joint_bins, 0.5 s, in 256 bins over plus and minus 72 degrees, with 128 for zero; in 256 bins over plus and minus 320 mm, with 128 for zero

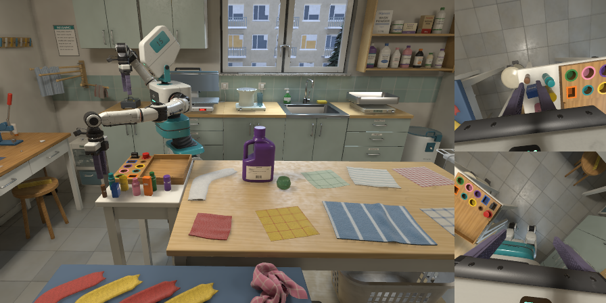R joints 150 27 -100 101 -35 99 -107, 293 -84 386, 0 0 -100, 0 -100 0, 128. L joints 95 52 -93 47 -88 93 -35, 555 514 116, 0 -1 -100, -50 -86 1, 32. Torso joints 375. Base. Camera 620 1790 681, -46 -81 -37, -87 49 0

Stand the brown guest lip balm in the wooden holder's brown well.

128 128 128 128 128 128 128 255 124 126 128 122 128 124 124 65 128 128 128 128
